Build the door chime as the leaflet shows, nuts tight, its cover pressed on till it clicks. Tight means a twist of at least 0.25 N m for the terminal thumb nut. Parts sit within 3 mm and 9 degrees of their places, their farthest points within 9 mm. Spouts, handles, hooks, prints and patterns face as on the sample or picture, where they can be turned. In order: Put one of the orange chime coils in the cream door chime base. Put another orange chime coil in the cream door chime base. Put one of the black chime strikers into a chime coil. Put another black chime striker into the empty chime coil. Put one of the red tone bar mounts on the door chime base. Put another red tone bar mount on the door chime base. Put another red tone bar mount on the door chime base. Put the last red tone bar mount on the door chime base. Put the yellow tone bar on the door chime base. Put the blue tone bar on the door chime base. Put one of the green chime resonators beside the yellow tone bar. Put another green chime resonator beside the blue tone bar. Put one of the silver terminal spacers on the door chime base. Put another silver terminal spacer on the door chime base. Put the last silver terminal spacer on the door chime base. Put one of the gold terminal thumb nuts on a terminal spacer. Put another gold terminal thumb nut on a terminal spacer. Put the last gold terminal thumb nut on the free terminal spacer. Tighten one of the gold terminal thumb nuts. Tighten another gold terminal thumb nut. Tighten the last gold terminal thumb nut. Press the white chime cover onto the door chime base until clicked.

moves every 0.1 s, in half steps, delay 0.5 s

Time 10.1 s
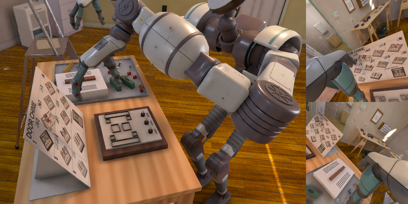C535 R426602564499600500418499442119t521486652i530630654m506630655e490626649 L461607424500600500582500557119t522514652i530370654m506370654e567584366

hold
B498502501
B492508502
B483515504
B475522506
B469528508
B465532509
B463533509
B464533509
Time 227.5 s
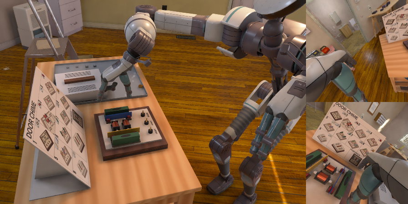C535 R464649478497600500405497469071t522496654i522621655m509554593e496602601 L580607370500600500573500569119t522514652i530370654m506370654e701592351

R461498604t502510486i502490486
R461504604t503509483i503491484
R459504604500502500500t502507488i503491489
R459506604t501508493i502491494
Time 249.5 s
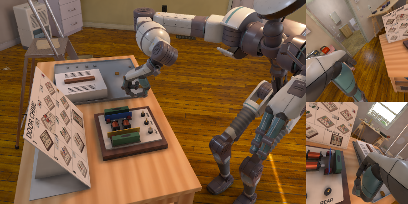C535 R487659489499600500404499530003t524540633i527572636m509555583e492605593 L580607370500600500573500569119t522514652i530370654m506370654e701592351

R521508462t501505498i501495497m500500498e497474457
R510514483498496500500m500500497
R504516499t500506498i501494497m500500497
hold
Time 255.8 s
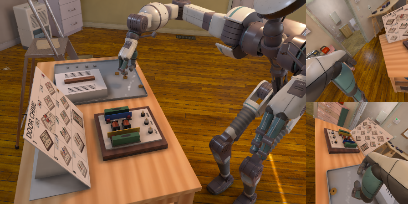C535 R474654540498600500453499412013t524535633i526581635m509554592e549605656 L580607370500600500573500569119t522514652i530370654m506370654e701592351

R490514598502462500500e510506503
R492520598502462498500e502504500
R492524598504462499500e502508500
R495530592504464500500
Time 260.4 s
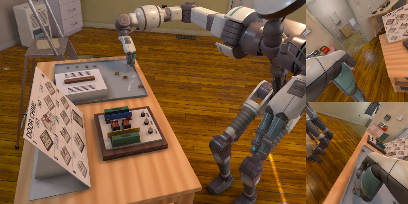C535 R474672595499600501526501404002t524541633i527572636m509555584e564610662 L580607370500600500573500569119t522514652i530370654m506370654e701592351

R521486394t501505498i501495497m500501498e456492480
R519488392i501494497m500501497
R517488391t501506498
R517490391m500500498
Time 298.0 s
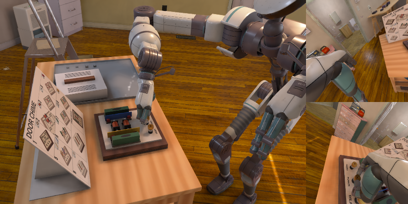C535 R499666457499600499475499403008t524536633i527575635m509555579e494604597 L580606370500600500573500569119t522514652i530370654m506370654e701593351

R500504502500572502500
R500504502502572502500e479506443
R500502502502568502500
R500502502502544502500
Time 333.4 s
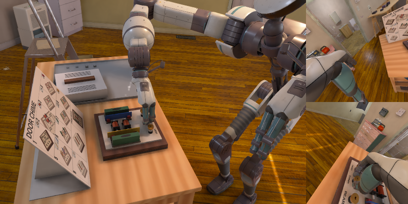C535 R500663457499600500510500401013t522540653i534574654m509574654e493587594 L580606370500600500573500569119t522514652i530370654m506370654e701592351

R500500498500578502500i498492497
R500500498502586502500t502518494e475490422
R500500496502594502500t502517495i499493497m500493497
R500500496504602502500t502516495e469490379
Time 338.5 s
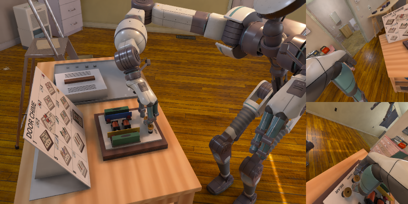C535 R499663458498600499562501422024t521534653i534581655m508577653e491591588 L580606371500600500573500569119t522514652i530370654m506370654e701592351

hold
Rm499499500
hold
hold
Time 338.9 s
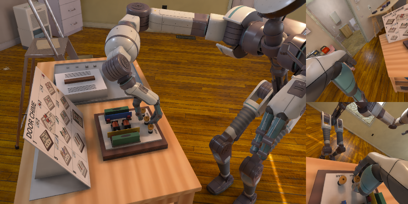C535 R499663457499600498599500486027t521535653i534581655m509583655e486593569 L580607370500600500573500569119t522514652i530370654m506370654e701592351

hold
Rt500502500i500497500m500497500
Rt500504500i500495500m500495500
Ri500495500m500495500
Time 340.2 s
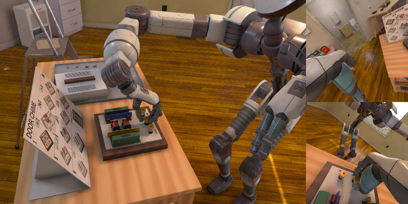C535 R500663457499600500600501509016t522539653i534576655m509576655e485594559 L580607370500600500573500569119t522514652i530370654m506370654e701592351

R501498504500590502500t502516495m500493497e513492592
R501498504498604500500t502517495
R502498502498604500500t503516495i498491497e523490606
R502500502498596502500t503515495i498492497m500493497
R502500500498588502500t503514496m500494497e524480580
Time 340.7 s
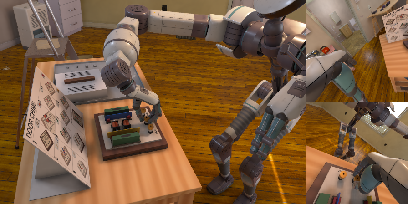C535 R499663457499600500600501499013t521541652i534575655m508574654e485594560 L580607370500600500573500569119t522514652i530370654m506370654e701592351

R502500500496578501500t503513497i499493498m500494498
R502500500498570500500t503512497m500495498
R502498500498566500500e516478534
R502498500498564502500t503511497i498494498
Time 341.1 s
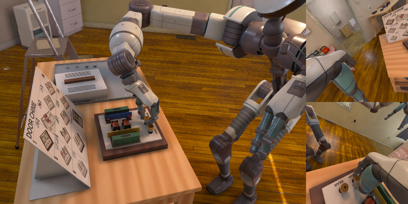C535 R499663457498600501574502432013t521541652i534574655m508574654e488592579 L580607371500600500573500569119t522514652i530370654m506370654e701592351

R504500500500560502500t502510497i498495498m500496498
R504500500500560502500t502509497e501522510
R502500500500562502500
R502500500500566502500t504511497
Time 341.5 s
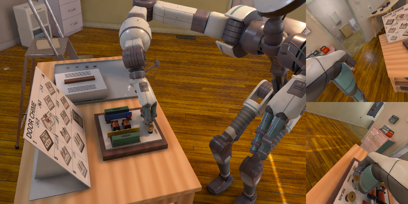C535 R500663457499600501527501404013t521540653i534574655m509574654e492588592 L580606370500600500573500569119t522514652i530370654m506370654e702591352

R502498498500570502500t504514496i499492497m499493497
R502500498500576502500t504518495i498490497m499491497
R502500498502582502500
R502498496502590502500t504518494e473492410
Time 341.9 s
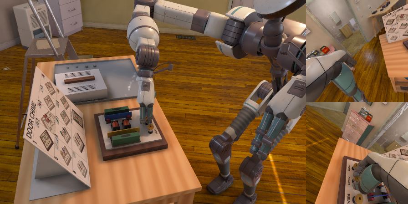C535 R500663458499600501483501401014t520540653i534574654m509575654e494587595 L580606370500600500573500569119t522514652i530370654m506370654e701592351

R502500496502598502500t503517495 Le502496500
R500500496501602504500t503515495i498491497m500493497e473490372
R500500496504604502500t503513496i499493497m500494497 Le498510498
R500500496504606502500t503512497i499493498m500495498e487480363
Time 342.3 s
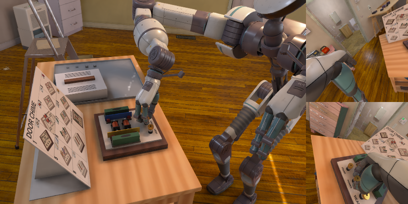C535 R500663457500600500436500423013t521541652i534574654m508574654e492590591 L580607370500600500573500569119t522514652i530370654m506370654e701592351

R500500496504606500500t504511497i499495498e499438365 Le498506498
R500498496506598503500t504514496i498493498e511406376
R500498498506564503500e514428415
R500498498t504513496
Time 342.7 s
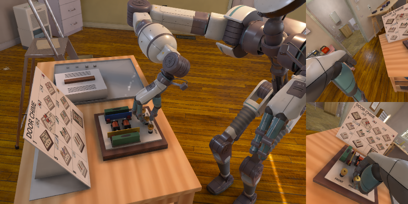C535 R501663457500600499401500483013t521541653i534574655m508574654e487590572 L580606370500600500573500569119t522514652i530370654m506370654e702591352

hold
hold
Rt503509498i499495498m500495498
Rt501503499i500498499m500499499
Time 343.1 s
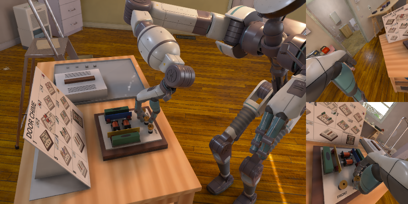C535 R501663457500600499415500552013t521541653i534574654m508575654e486579547 L580606370500600500573500569119t522514652i530370654m506370654e701592351

Rt499500500i500501500m500501500
hold
Rt500499500i500501500m500501500
Ri500501500m500501500
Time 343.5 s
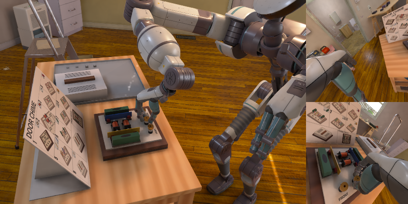C535 R501663457500600500417500556013t521541652i534575655m508575654e487575542 L580606371500600500573500569119t522514652i530370654m506370654e701592351

Rt501497500i500503500m500503500
Rt501496500i499505500m500505500
Rt500497500i500503500
Rt500499500i500503500
Rt500499500i500501500
Rm501500500
R500500500500492500500
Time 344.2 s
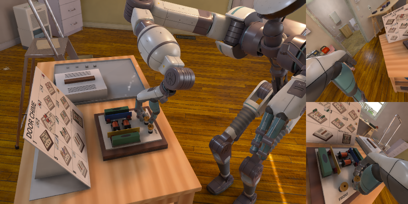C535 R501663456500600501417499556019t521538653i534577655m508577655e487575542 L580607370500600500573500569119t522514652i530370654m506370654e701592351

R500500500500454500500
R500500502500410498500e500488581
R499500506498388498500e506488612
R501498506498384498500
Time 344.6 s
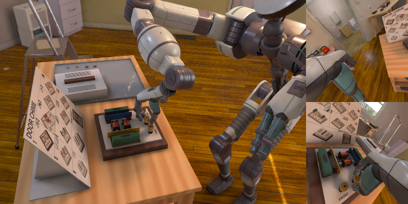C535 R501663456500600501417499556026t521535653i534581655m508582655e487575542 L580607370500600500573500569119t522514652i530370654m506370654e701592351

R503500504498386498500e515514641
R500498502496390500500
R500498502496400500500e526516618
R500500504496412498500
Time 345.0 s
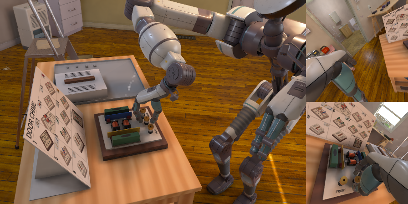C535 R500663456500600502401500516026t521535653i533581655m509582655e487574549 L580606370500600500573500569119t522514652i530370654m506370654e701592351

R498498502496418498500
R498498502498428498500e516506548
R498498500498438498500
R498500500499444496500e508490517
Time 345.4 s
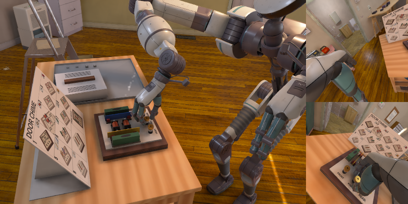C535 R501663457498600503420500440026t521535653i533581655m509582655e489575576 L580607370500600500573500569119t522514652i530370654m506370654e701592351

R498502500499444496500
R496498500498444498500e499528510
R496498500498444498500e493554505
R498502502500444498500e490566501
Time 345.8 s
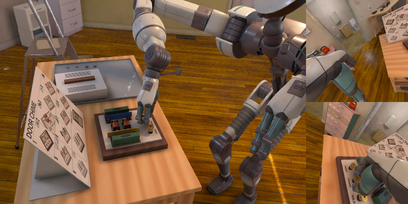C535 R500663458497600502464501407026t521535653i533581655m509582655e494577591 L580606370500600500573500569119t522514652i530370654m506370654e701592351

R498500500500444498500
R500500500500438498500
R500498498500428498500
R500502498500422498500
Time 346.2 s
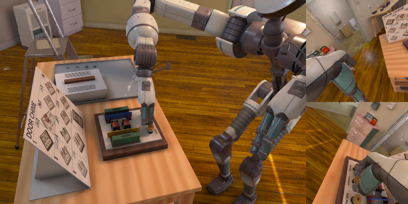C535 R500663457498600501504501400026t521535653i533581655m509582655e494578593 L580607370500600500573500569119t522514652i530370654m506370654e701592351

R502502496502414498500m500505501e475520422
R504502497504400499500m501506501e474508402
R502502496504390499500m500505501
R499502496504384499500m500501500e479504376
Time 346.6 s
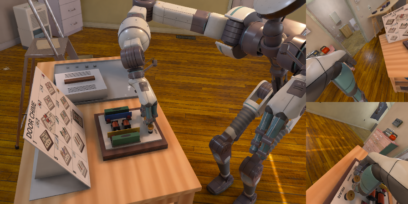C535 R499663458497600500546501411024t521535653i533581655m509578654e492588591 L580606371500600500573500569119t522514652i530370654m506370654e701592351

R498502498504408499500m500499500
R498498498504454500500
hold
R502500502502498502500m500499500
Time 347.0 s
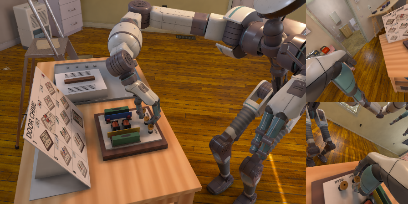C535 R500663457498600498591501458027t521535653i533581655m509583655e488592577 L580606370500600500573500569119t522514652i530370654m506370654e701592351

hold
hold
R498500500t500502501i500496500m500496500
Rt500503501i500495500m500495500
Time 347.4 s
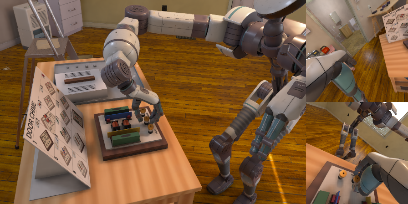C535 R500663457500600499600500509027t521535653i533581655m509582655e485594559 L580607370500600500573500569119t522514652i530370654m506370654e701592351

Rt500504500i500495500m500494500
R500500500t500506500i500495500m500494500
Rt500506500i500495500m500499500
Rt501500500i500497500
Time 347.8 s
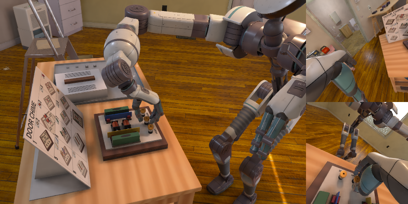C535 R500663457499600499600501510026t521535653i533581655m509581655e485594559 L580607370500600500573500569119t522514652i530370654m506370654e701592351

Rt501513496i499494498m499492497
Rt502524491i498488495m499486494
Rt503527490i498487495m499485494
Ri498487495m499486494
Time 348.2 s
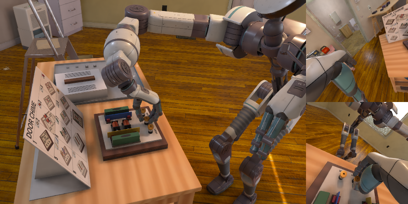C535 R500663457499600499600501510017t521539654i534576655m509576655e485593559 L580606370500600500573500569119t522514652i530370654m506370654e701592351

R500502500500516500500e502494516
R502504500500546500500
R502506502500568500500t502527490i497486495m499486494
R502506502500574500500t503531487i497484494m499485493e511502576
R500504502500574500500t503535485i496483494m499483492
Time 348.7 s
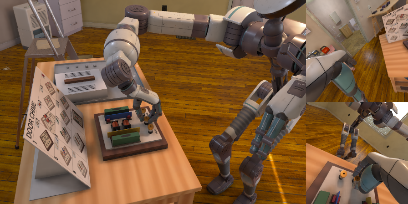C535 R500663457499600499600501510013t521541653i534574654m509575655e485594559 L580607370500600500573500569119t522514652i530370654m506370654e701592351

R502504500500574500500t504536484i496483493e517488577
R502504500498574502500
R502504500498574502500i497482493m500483492
R500504500498574502500e519484561
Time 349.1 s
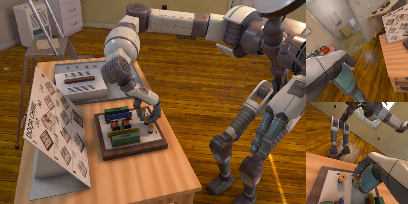C535 R500663457499600500598501481012t522541653i534573654m508573654e485594566 L580606370500600500573500569119t522514652i530370654m506370654e701592351

R500506498498574500500
R502504498500572500500
R502504500500566502500
R500504500500564502500e510480517
